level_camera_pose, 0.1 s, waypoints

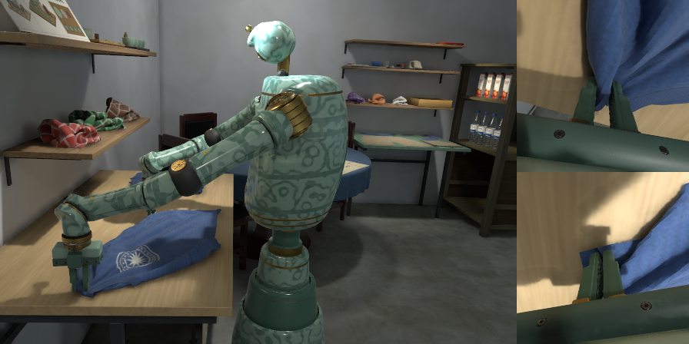R -390 583 1438, -1 100 -1, 93 1 38, 4. L -438 581 918, 0 100 0, 98 0 19, 16. Base. Camera 1397, 1 26 97, 100 -5 0
R402646610499600499593501538004 L390645480500600500598500519016 B500500500

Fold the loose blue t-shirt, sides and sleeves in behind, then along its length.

R402646610499600499592502538000 L390646480499600500598501519009 B499500500
